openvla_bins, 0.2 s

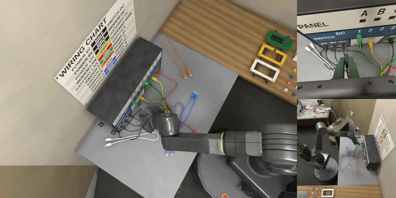R -28 83 980, -45 -3 89, 54 -81 24, 9. Base. Camera 1878, -1 -30 -95

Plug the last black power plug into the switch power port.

111 128 139 128 126 124 12 128 128 128
